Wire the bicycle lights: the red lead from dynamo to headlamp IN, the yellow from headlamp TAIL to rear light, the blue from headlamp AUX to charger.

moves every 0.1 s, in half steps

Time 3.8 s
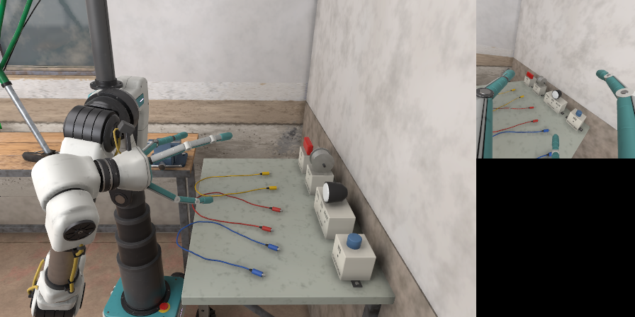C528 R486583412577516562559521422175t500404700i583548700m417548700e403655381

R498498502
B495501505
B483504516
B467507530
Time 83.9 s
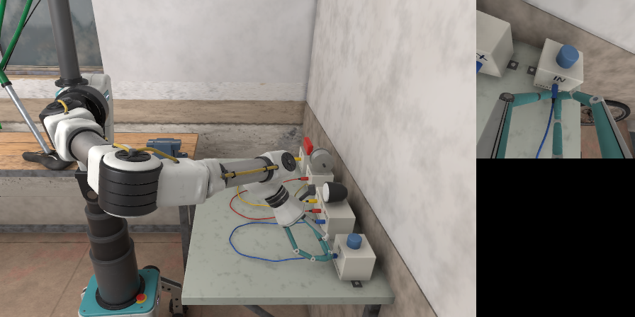C528 R564659415564575482474499403006t500486698i506505699m498506696e458572370

R514498503
R516498503
R514496503
R512496501
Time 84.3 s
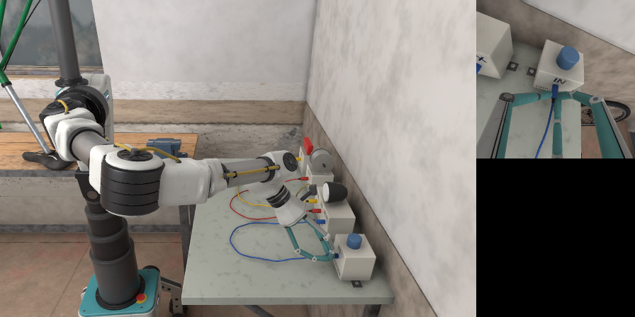C528 R565659415564575482474499403006t500486698i506505699m498506696e459572370

hold
Rt499516494i479484488m519484489
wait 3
R504496500
R498496500
R494496500
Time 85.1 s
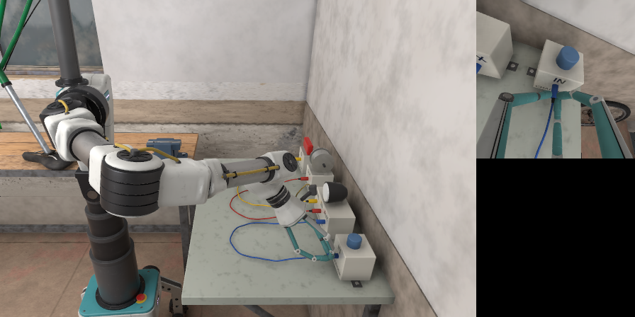C528 R565659415564575482474499403005t500486698i506504698m498505696e458572370

R492494501
hold
Rt499511497i486490494m512489494
Rt499514496i483489492m514487492
Rt499516495i481488490m516486491
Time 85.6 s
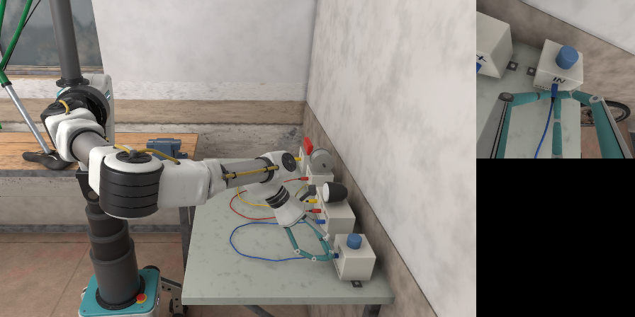C528 R564659415564575482474499403006t500484698i507503699m499505696e458572369

Rt499515496i483489492m512489494
Rt499517495i481488491m515488493
R496496502t499509498i490494496m508494497
Rt500500499i499500500m500500499
R498496504t500499500i501500500m499500500
Rt500498499i501501499m498501499
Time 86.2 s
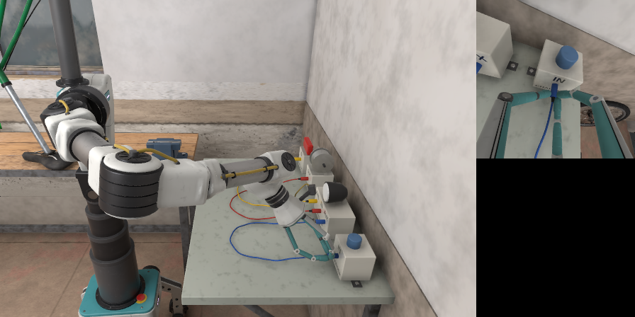C528 R564658415564575482474499403009t500483699i509504700m498506697e458572369

Rt500498500i502501499m498501500
R498498502t500497500m498501500
Rt500495501i508505501m488505502
Ri508505501m486504503
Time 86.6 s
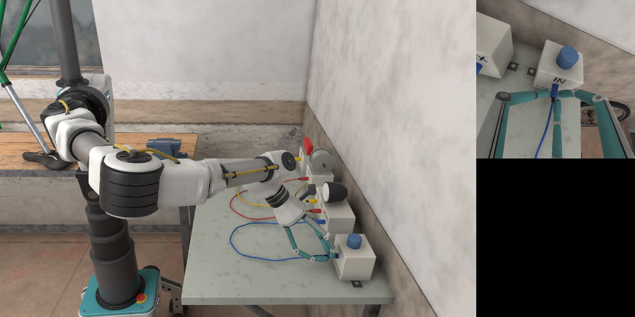C528 R564658415564575482474499403020t500478699i514507699m491509697e458572369

Rt500499500
R496496502t500501500i503502500
R492486501m498500500
R486472501
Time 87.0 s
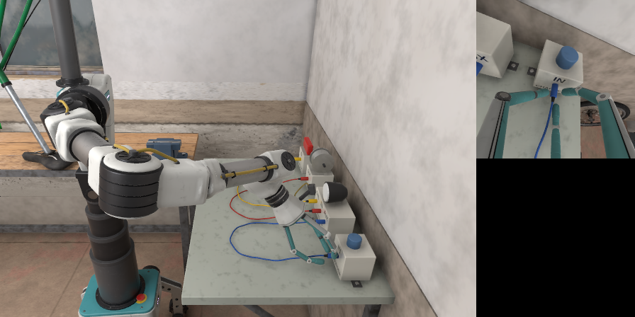C528 R564658415564575482474499403029t500479699i518510699m483510699e458572369

R476452502
R466436503i500501500e470478478
R454420502
R448410500
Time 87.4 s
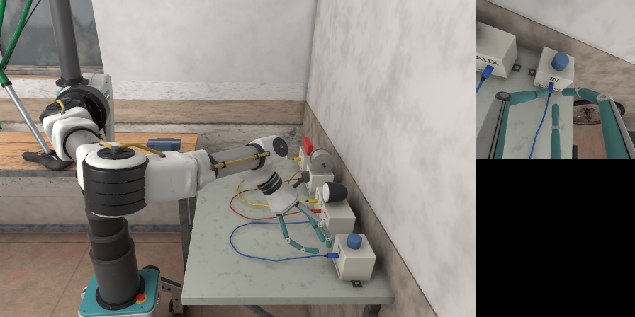C528 R558647415564574482474499403029t500479699i518511699m482510699e453569366

R446412500
R452422502
R462438503
R472454502
